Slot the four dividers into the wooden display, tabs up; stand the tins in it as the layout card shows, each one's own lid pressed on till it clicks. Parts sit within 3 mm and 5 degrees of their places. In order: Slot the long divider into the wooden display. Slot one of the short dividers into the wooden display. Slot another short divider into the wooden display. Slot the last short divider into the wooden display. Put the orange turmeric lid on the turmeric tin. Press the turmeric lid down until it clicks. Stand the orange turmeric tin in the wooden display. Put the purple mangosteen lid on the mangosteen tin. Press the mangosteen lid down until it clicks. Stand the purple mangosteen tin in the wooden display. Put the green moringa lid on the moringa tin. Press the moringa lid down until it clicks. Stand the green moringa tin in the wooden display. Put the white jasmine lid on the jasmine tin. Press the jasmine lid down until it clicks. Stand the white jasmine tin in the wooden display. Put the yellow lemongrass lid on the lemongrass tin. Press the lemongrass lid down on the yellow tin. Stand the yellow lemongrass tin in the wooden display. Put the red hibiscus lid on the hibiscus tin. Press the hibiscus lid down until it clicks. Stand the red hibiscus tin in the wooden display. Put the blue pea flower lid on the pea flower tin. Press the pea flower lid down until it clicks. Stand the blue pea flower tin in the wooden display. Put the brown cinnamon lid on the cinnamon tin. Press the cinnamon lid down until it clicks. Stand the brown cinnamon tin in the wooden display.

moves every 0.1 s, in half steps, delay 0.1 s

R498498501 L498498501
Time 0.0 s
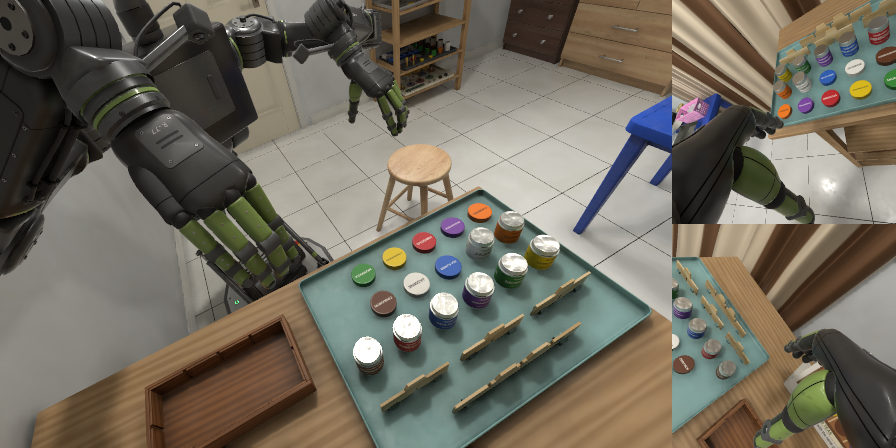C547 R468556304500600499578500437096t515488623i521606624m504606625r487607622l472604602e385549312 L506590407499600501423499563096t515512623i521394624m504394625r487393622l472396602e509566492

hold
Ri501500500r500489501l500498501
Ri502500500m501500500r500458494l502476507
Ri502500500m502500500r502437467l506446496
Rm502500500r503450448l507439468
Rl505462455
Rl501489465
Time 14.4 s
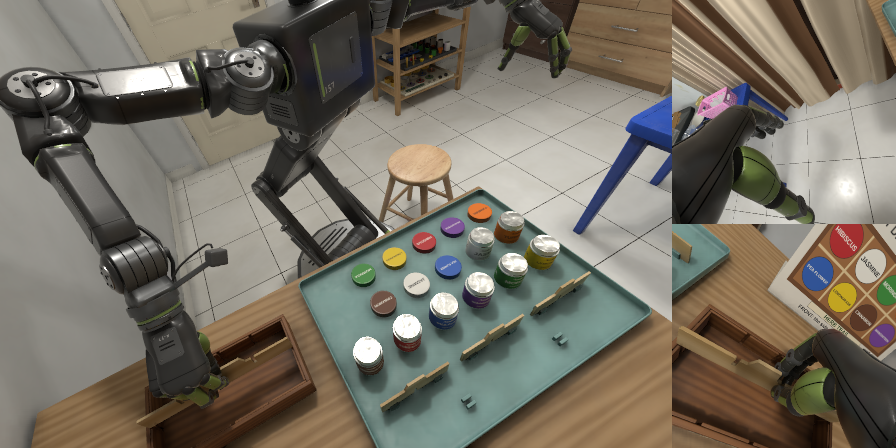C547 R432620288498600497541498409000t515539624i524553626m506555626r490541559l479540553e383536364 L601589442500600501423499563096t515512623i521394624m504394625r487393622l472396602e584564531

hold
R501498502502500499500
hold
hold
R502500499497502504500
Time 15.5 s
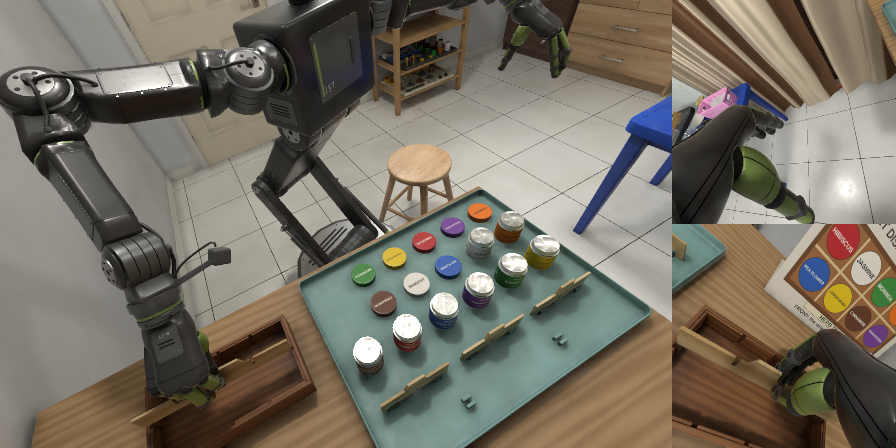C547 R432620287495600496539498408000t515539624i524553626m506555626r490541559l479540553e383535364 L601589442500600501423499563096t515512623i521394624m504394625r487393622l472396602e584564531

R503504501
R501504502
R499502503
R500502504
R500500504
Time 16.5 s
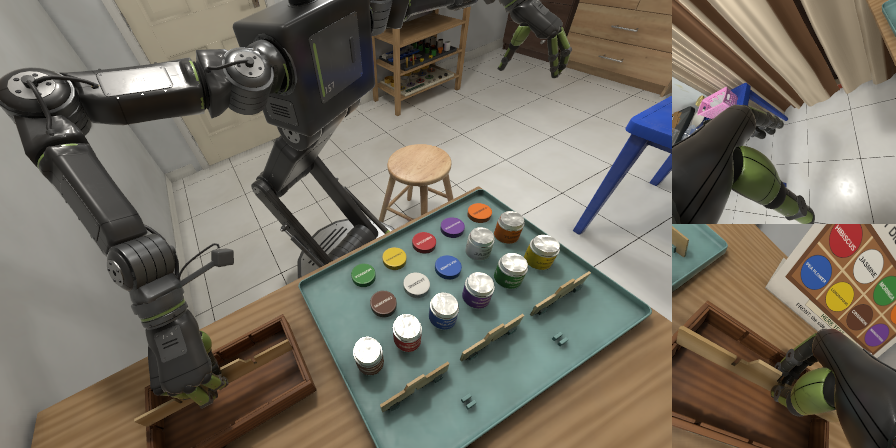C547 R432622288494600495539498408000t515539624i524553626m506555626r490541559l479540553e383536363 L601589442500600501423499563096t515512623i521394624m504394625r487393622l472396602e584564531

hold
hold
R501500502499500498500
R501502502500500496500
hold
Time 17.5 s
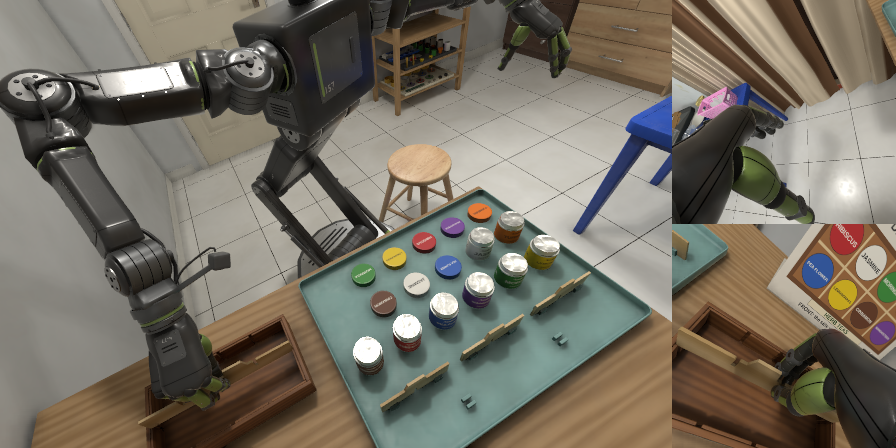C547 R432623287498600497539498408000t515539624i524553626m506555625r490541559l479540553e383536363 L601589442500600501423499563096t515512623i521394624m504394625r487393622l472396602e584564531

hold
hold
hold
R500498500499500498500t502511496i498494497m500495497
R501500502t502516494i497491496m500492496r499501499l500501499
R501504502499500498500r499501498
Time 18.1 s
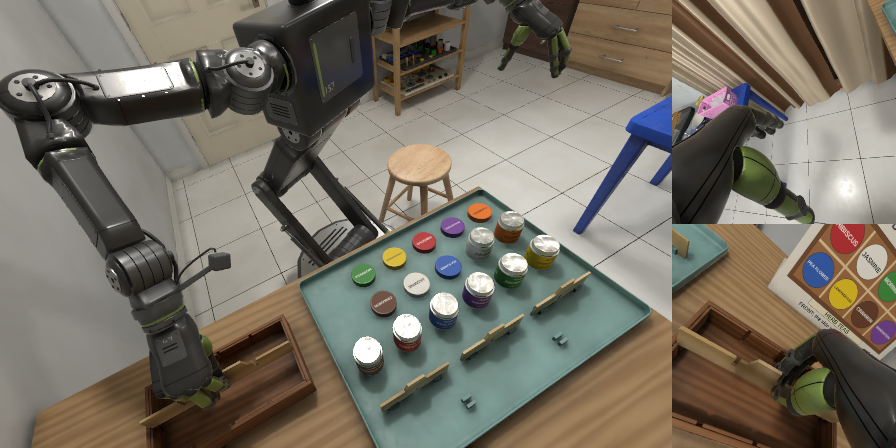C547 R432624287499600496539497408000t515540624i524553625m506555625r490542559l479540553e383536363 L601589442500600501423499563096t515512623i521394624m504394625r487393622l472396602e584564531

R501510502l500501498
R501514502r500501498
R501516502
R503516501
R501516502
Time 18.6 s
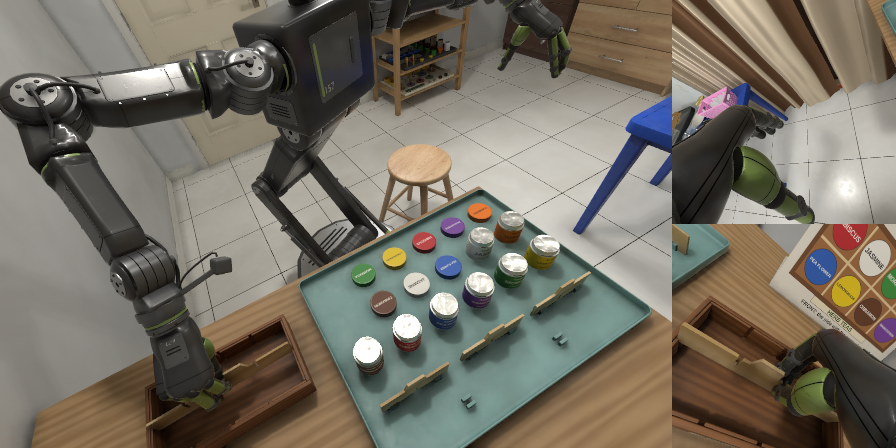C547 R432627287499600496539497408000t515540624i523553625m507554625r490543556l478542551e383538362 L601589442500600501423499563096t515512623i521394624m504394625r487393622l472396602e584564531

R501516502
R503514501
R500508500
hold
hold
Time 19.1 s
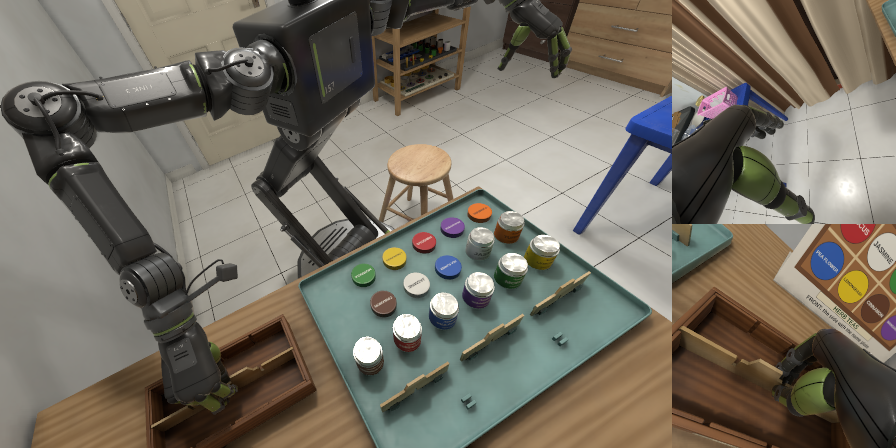C547 R432631287499600496539497408000t515540624i523553625m507554625r490543556l478542551e384540361 L601589442500600501423499563096t515512623i521394624m504394625r487393622l472396602e584564531

Rt501508498i499496499m499496499
Rt500499500i500499500m500499500
R501500502t500498500i500502500m500502500
Rt500496500i500504500m500504500
Rt500493499i501510500m500508499r500499502l500499501
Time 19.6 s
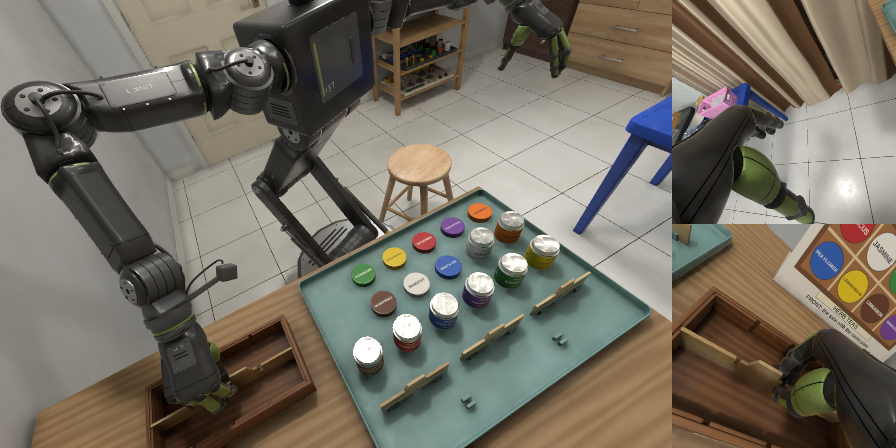C547 R432631287499600496539497408003t515537624i523554626m507556625r490543556l478542551e384540361 L601589442500600501423499563096t515512623i521394624m504394625r487393622l472396602e584564531

Rt500493500i500508500m500507500r500500504l501497503
Rt500496500m500504500r500499503l500499504
Ri500501500r500498506l500499503
R500482500l500500502
R500454500r500501503l500500503
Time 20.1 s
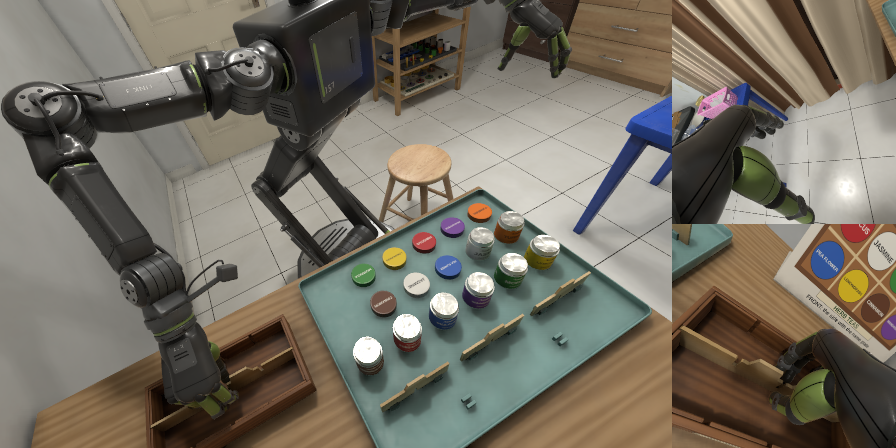C547 R432630287499600496539497408017t515531624i524563626m507563625r490540563l478539555e384539361 L601589442500600501423499563096t515512623i521394624m504394625r487393622l472396602e584564531

R505428502r500500502e492472524
R512412501r500500502l501500502e491472527
R538424500500498500500l501500502
R570462497
R597494493503496501500l500500501 L502500499
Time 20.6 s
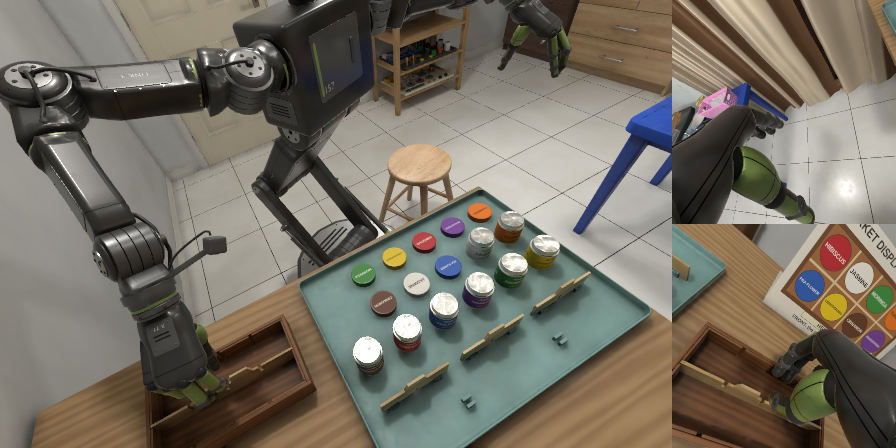C547 R439613287499600496540497408017t515531624i524563626m507563625r490541565l479540559e383535363 L601589442500600501423499563096t515512623i521394624m504394625r487393622l472396602e584564531

R604506490
R605508491502498499500
R603506492502498499500
R601506493500496500500
R602506495
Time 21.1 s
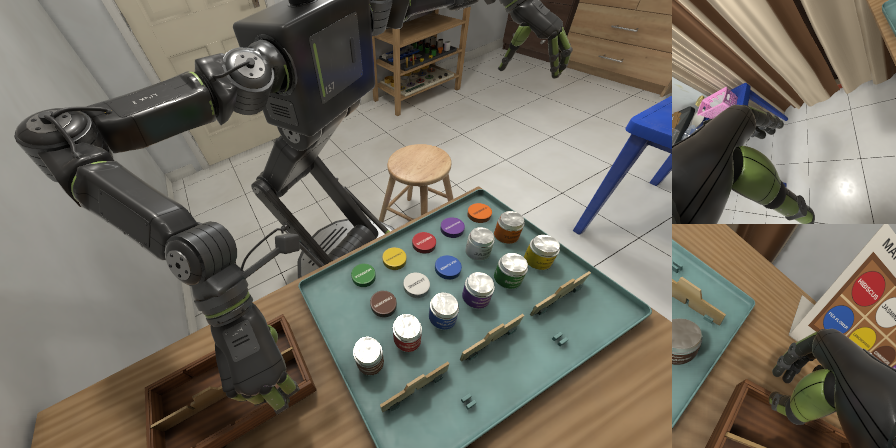C547 R467615285499600498542499409017t515531624i524563626m507563625r490541565l478539559e394550348 L601589442500600501423499563096t515512623i521394624m504394625r487393622l472396602e584564531

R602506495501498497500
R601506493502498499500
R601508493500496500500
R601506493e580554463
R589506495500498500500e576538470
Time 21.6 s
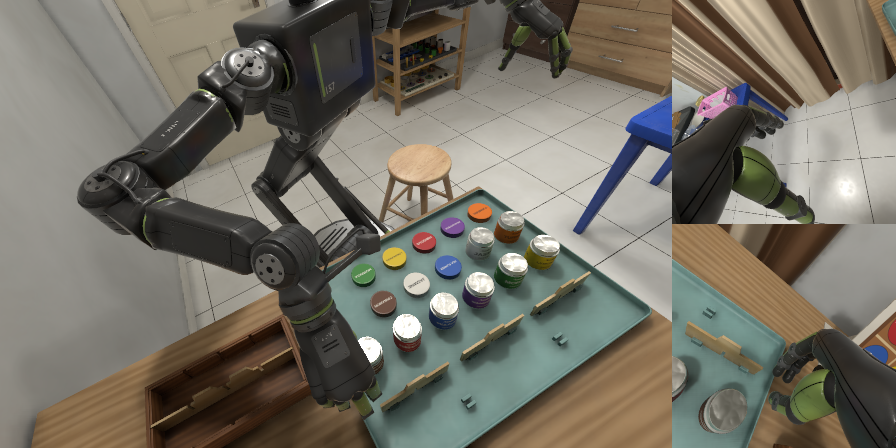C547 R495618283500600500545500410017t515531624i524563626m507563625r490541566l478539559e413566336 L601589442500600501423499563096t515512623i521394624m504394625r487393622l472396602e584563531

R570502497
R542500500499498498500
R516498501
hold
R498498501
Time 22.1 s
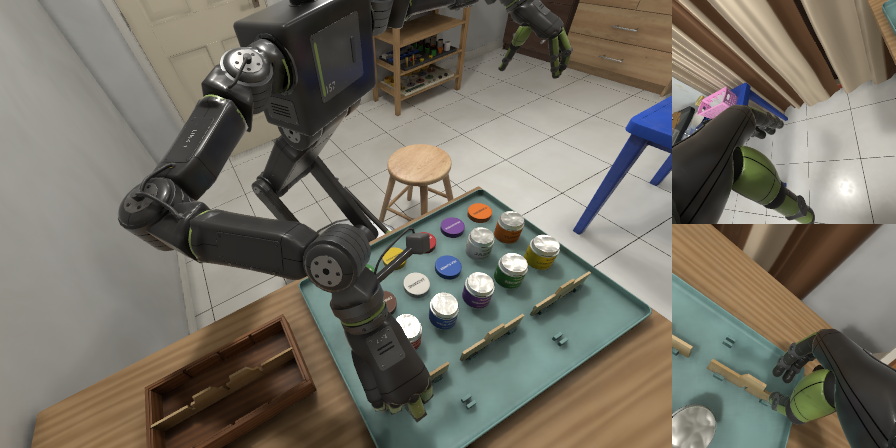C547 R505618283500600500546500411017t515531624i524563626m507563625r490541565l478539559e422570333 L601589442499600501423499563096t515512623i521394624m504394625r487393622l472396602e584563531

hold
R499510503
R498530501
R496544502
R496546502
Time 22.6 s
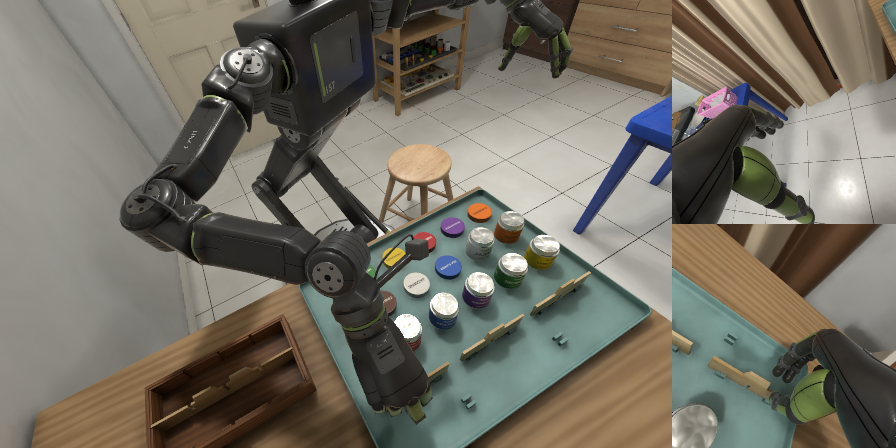C547 R505624282500600500546500411017t515531624i524563626m507563625r490541566l478539559e422572334 L601589442499600501423499563096t515512623i521394624m504394625r487393622l472396602e584563531

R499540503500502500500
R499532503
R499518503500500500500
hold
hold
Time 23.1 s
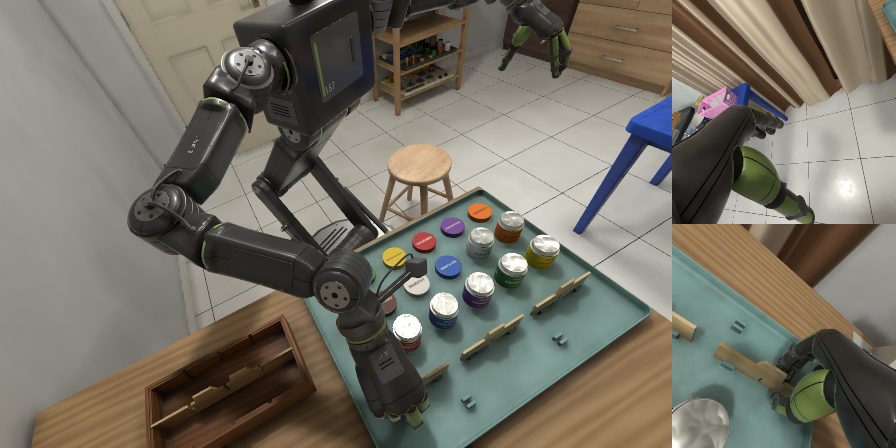C547 R505632283500600500545500411017t515531624i524563626m507563625r490541566l478539559e422574334 L601589442499600501423499563096t515512623i521394624m504394625r487393622l472396602e584563531

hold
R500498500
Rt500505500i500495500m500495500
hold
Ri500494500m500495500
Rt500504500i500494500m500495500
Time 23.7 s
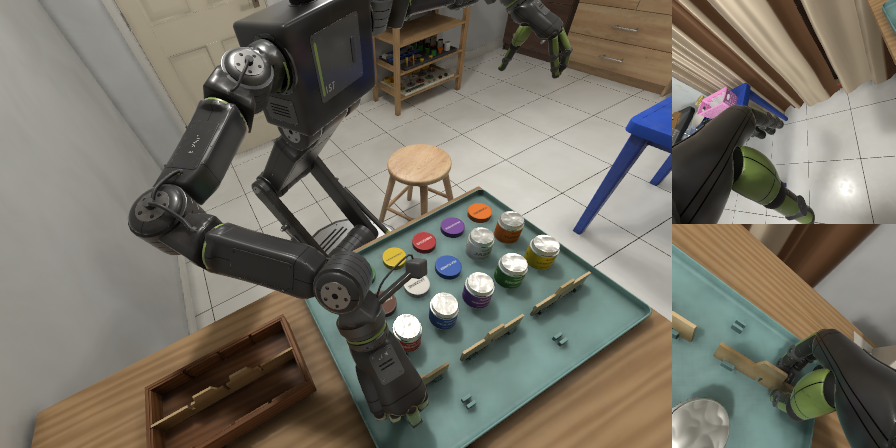C547 R505632282500600500545500411008t515535624i524558626m507558625r490541566l478539559e423574334 L601589442499600501423499563096t515512623i521394624m504394625r487393622l472396602e584563531

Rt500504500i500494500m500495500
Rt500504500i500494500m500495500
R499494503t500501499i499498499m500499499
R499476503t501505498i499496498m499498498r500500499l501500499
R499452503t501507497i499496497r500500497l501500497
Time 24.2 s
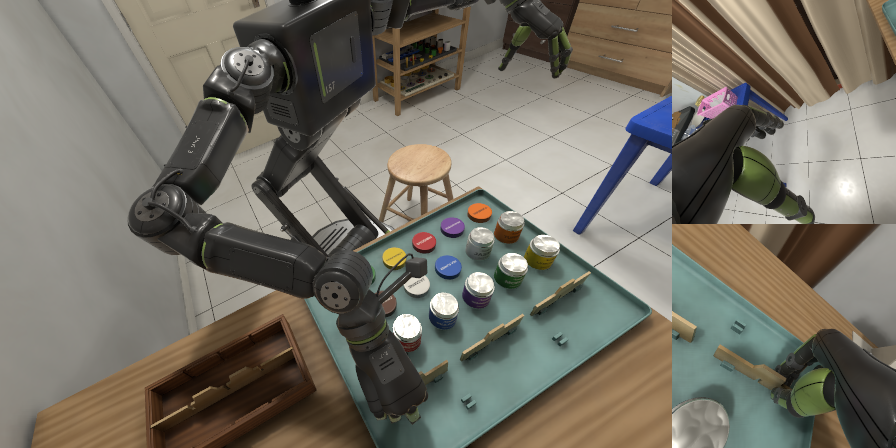C547 R505631283500600500545500411002t515537625i524553626m507554625r490541565l478539559e422574334 L601589442499600501423499563096t515512623i521394624m504394625r487393622l472396602e584563531

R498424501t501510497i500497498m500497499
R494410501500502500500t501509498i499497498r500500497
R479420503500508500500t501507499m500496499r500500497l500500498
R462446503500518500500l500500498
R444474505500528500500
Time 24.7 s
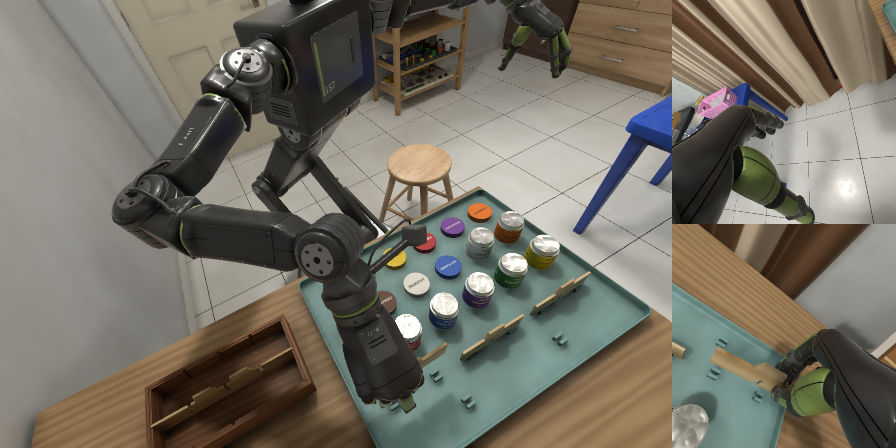C547 R501612283500600500539500408000t515538625i524553626m506554625r490541561l479540555e419568334 L601589442499600501423499563096t515512623i521394624m504394625r487393622l472396602e584563531

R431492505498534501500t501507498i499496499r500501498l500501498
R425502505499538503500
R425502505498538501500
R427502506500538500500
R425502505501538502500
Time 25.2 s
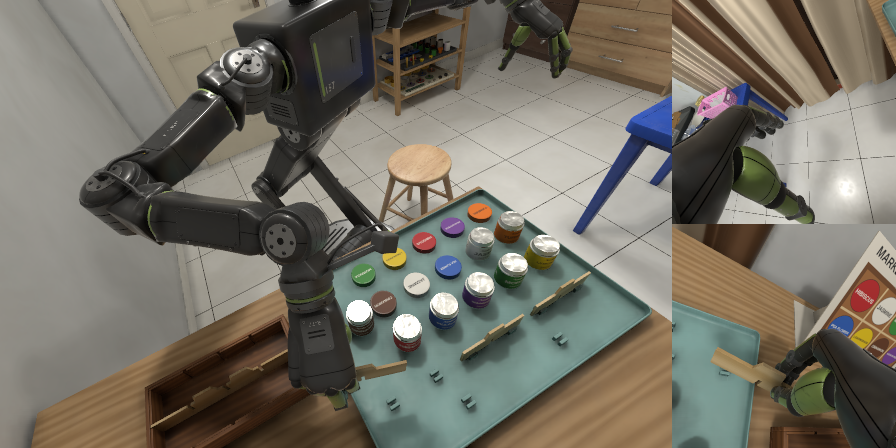C547 R483612283500600498510498400000t515538625i524553626m506554625r490541559l478541553e410563337 L601589442499600501423499563096t515512623i521394624m504394625r487393622l472396602e584563531

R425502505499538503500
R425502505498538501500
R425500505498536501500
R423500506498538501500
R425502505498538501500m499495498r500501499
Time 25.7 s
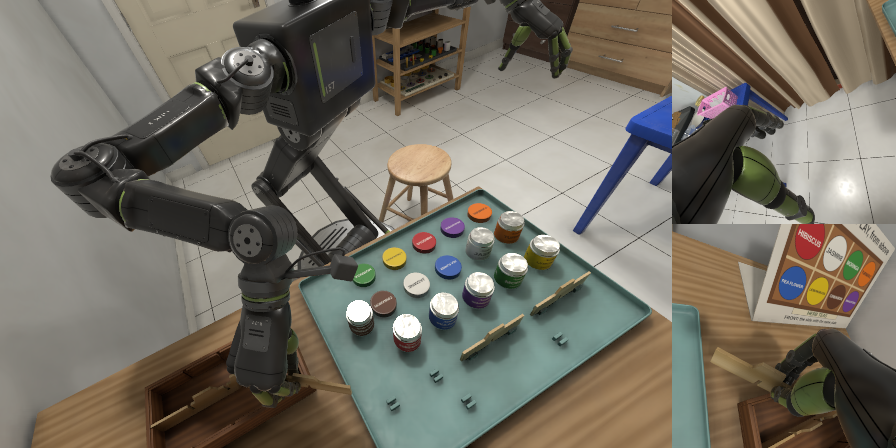C547 R461613284499600497471497404000t515538625i524553626m506554625r490541559l478541553e400556343 L601589442499600501423499563096t515512623i521394624m504394625r487393622l472396602e584563531

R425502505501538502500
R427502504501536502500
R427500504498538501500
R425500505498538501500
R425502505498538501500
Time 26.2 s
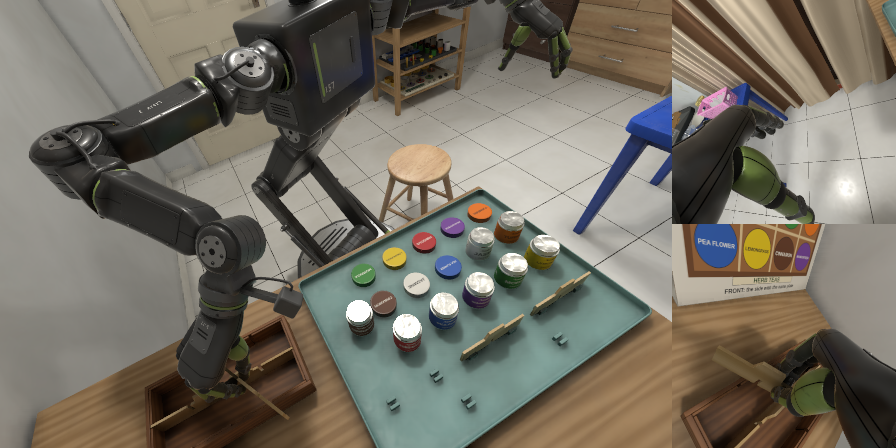C547 R441614285497600497440496420000t515538625i524553626m506553625r490542558l478541553e394550348 L601589442499600501423499563096t515512623i521394624m504394625r487393622l472396602e584563531

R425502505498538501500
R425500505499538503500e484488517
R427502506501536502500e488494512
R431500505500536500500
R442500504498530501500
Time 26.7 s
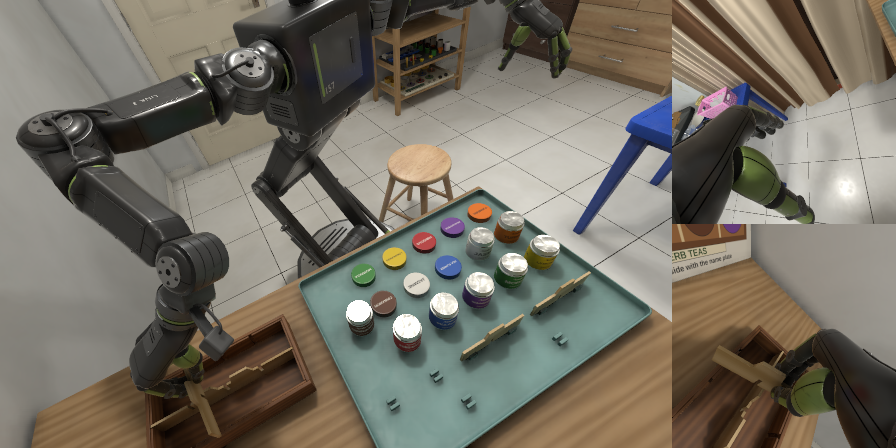C547 R421615286496600498416496446000t515538625i524553626m506553625r490542558l478541553e390546351 L601589442500600501423499563096t515512623i521394624m504394625r487393622l472396602e584563531

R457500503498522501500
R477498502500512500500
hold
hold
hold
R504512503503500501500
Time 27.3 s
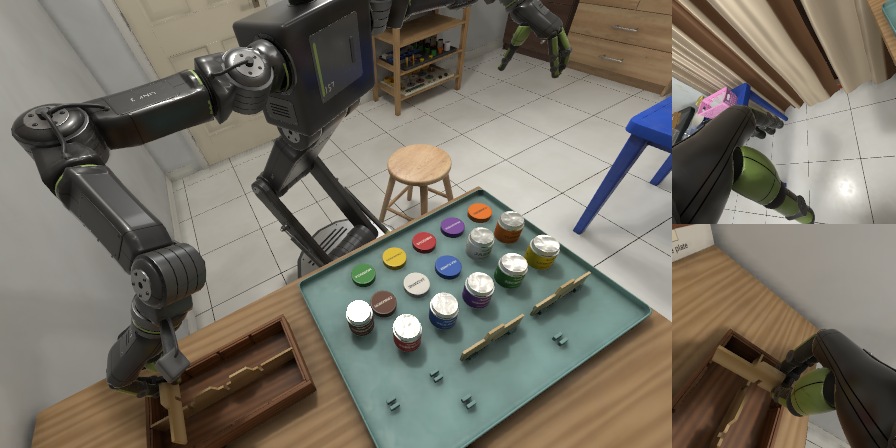C547 R415615286496600498411495455000t515538625i524553626m506553625r490542558l478541553e389545352 L601589442499600501423499563096t515512623i521394624m504394625r487393622l472396602e584563531

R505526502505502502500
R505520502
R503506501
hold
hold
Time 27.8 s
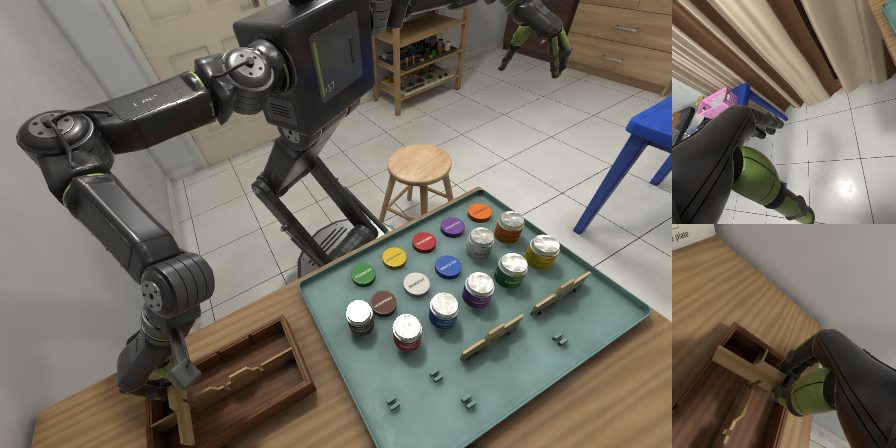C547 R416619286495600500411496455000t515538625i524553626m506553625r490542558l478541553e391547351 L601589442499600501423499563096t515512623i521394624m504394625r487393622l472396602e584563531

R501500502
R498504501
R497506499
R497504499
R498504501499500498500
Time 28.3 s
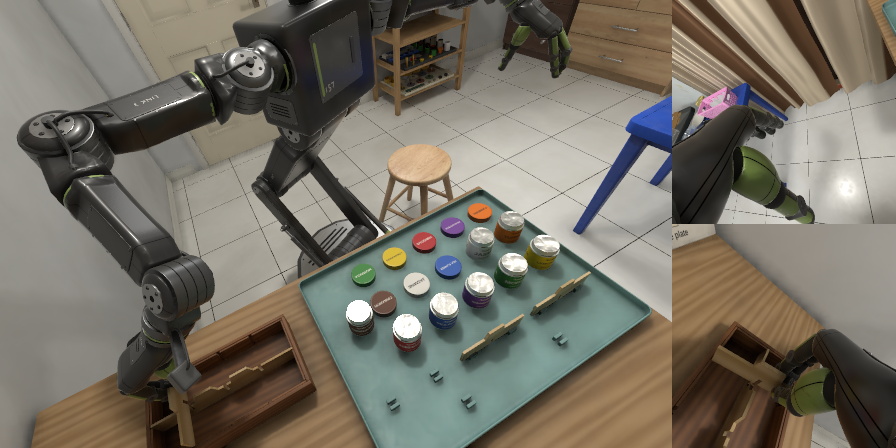C547 R415621286495600500411496455000t515538625i524553626m506553625r490542558l478541553e391547350 L601589442500600501423499563096t515512623i521394624m504394625r487393622l472396602e584563531

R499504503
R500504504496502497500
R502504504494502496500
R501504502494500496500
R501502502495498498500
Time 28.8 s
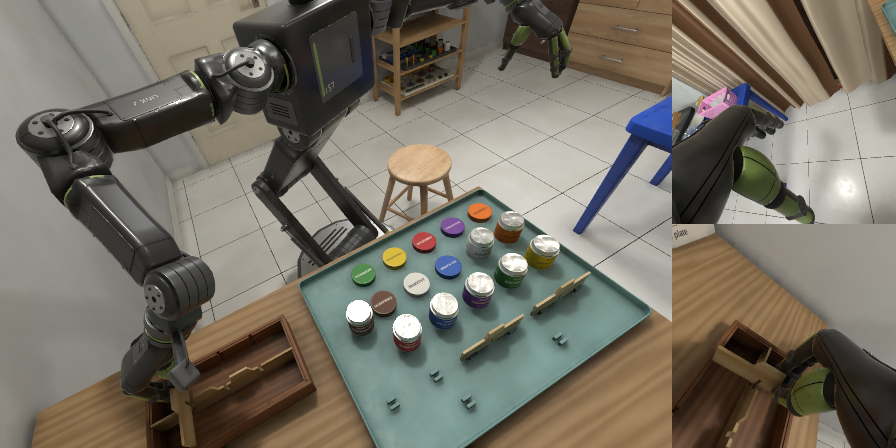C547 R415622286498600497410497456000t515538625i524553626m506553625r490542558l478541553e391546351 L601589442499600501423499563096t515512623i521394624m504394625r487393622l472396602e584563531

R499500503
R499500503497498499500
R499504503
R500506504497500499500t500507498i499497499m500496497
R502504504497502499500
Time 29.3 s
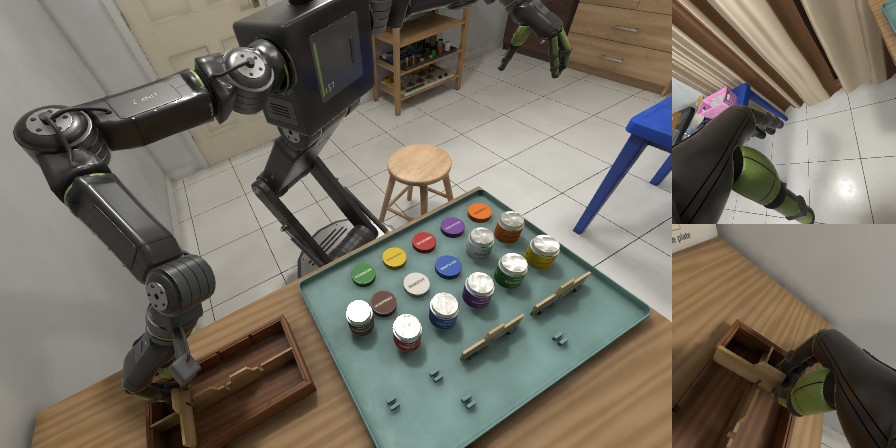C547 R415624286499600495411497455000t515538625i524553626m506553625r490542558l478541553e390546352 L601589442500600501423499563096t515512623i521394624m504394625r487393622l472396602e584563531

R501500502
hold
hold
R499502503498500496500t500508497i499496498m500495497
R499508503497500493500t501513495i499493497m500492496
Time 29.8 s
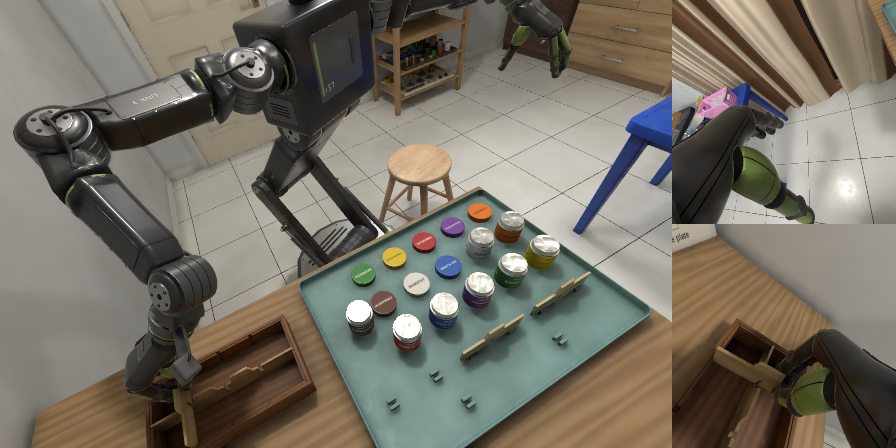C547 R415625286500600493410497456000t515538625i524553626m506553624r490542558l478541553e390545352 L601589442499600501423499563096t515512623i521394624m504394625r487393622l472396602e584563531

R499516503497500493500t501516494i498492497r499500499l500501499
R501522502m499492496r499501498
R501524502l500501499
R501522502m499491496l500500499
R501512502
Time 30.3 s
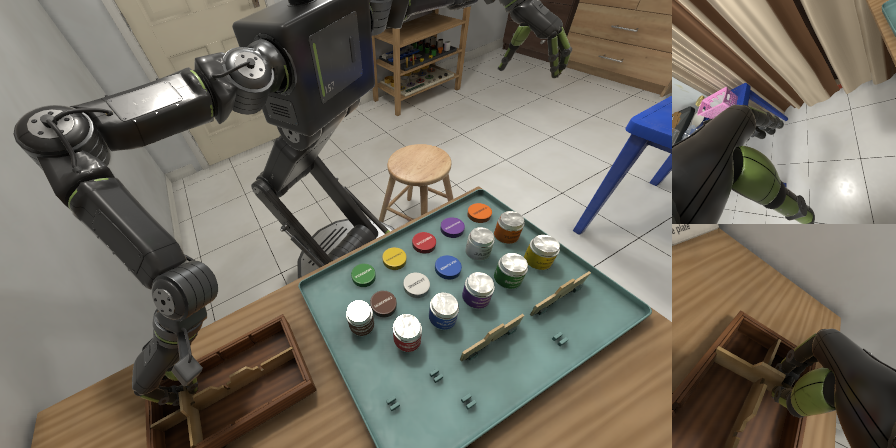C547 R415631286503600492410499456000t514539624i524553626m506553624r490543556l478542552e391546351 L601589442500600501423499563096t515512623i521394624m504394625r487393622l472396602e584563531

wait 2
Rt501512496i499495498m499494497
Rt500504499i500498499m500498499
Rt500499500i500501500m500501500
Rt500497500i500503500m500503500
Rt500495500i500505500m500505500
Rt500492500i499510500m500509500r500498503l501498502
